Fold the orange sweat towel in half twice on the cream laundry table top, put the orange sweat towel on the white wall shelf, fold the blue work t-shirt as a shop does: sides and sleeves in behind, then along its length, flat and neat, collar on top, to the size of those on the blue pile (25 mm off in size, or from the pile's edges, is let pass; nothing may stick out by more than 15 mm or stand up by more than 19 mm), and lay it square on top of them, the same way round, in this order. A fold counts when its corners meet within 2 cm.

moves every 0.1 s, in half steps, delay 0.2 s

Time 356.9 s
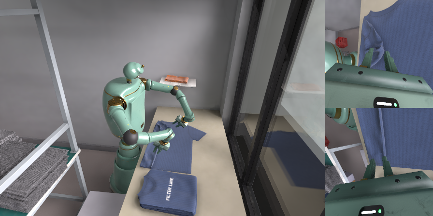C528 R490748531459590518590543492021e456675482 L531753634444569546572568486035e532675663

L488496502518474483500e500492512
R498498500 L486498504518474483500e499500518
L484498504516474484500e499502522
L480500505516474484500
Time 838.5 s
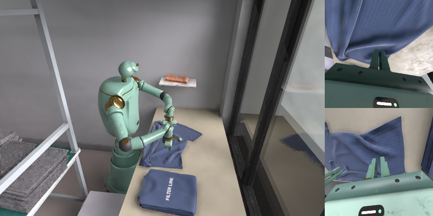C528 R519742531512596524485526405011e445697490 L519742574501597474600500505005e513690659

B521499471
B519499474
B517500478
B514500482
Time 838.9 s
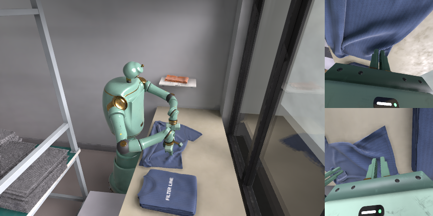C528 R520742519514596523476526406011e443697485 L524742562499597474600500496005e526690648

B511500486
B507500490
B504500495
hold
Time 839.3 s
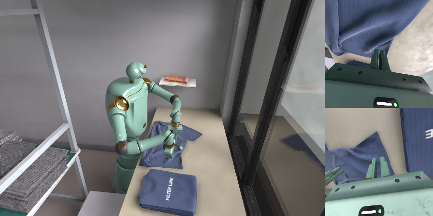C528 R520742512516596522471526408011e441697483 L527742555497597474600500490005e532690642

hold
hold
hold
R500500500500506502500
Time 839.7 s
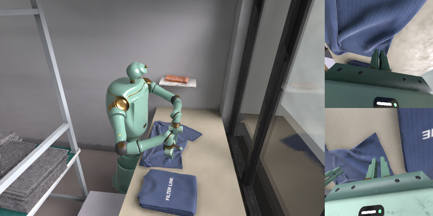C528 R520742512516596522471526408011e442697483 L527742555497597474600500490005e532690642

R502502500501512504500
R504504499499518506500
R506504499499524510503
R508506499500530512500
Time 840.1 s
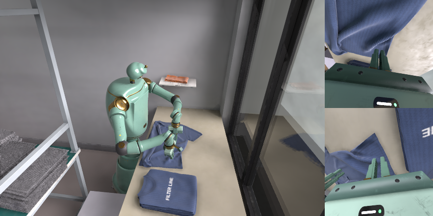C528 R521743512515597521463525411011e443697483 L527742555497597474600500490005e532690642

R508508499498532512497
R506510501498534512500
R506510501500534512500
R506510501500534514500
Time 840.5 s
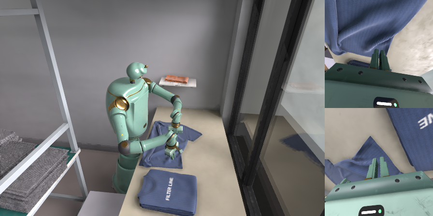C528 R522745512509598516438519424009e447696484 L527742555497597474600500490005e532690642

R508510501498534514500
R508510503498534512500
R507510503500534512503
R505512503500536512503
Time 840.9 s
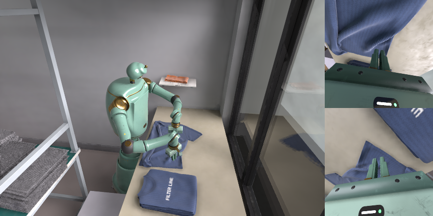C528 R524747512504599514421512440009e452696486 L527742555497597474600500490005e532690642

R507512503498536512496
R507512503498534512500
R507512505500534512500
R509512505501536508500
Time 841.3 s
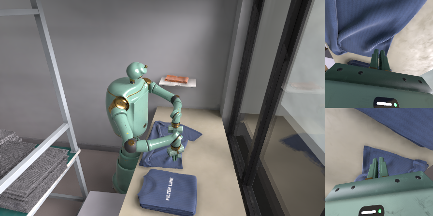C528 R526750513497599513406502466006e456696488 L527742555497597474600500490005e532690642

R509514505502536502500
R509514507502536500500
R509514509502536500500
R509516509502538500500
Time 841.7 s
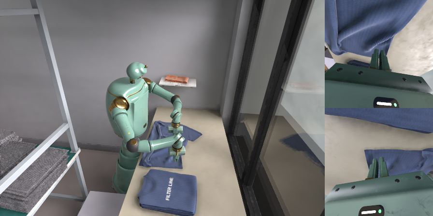C528 R528753514499599515401500490006e458696489 L527742555497597474600500490005e532690642

R509518509500538500500
R509518509502536500500
R510518511502536498504
R510518511502536498504
